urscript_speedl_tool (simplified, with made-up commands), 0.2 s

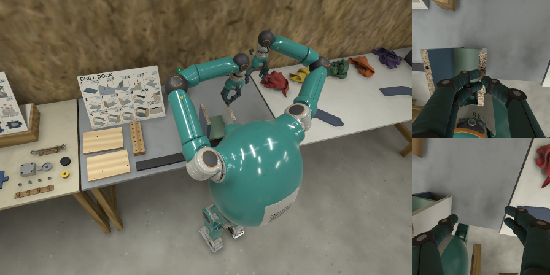R 316 922 1058, 0 100 0, 85 0 52, 84, tips 0 -51 146, 12 49 147, -12 50 147. L 177 937 907, -7 100 1, 96 7 27, 0, tips 0 8 145, 12 -9 147, -12 -4 146. Base. Camera 1235, 5 81 58, 100 -7 0

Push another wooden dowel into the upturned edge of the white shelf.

right: speedl(in_tool([0.000, 0.000, 0.000, 0.00, 0.00, 0.00]), a=5)
right: rq_move(85)
right: set_thumb([0.000, 0.000, 0.000])
right: set_index([0.000, 0.000, 0.000])
right: set_middle([0.000, 0.000, 0.000])
left: speedl(in_tool([0.000, 0.000, 0.000, 0.00, 0.00, 0.00]), a=5)
left: rq_move(255)
left: set_thumb([0.000, 0.000, 0.000])
left: set_index([0.000, 0.006, -0.005])
left: set_middle([0.000, 0.000, 0.000])
set_base([0.000, 0.000, 0.00])
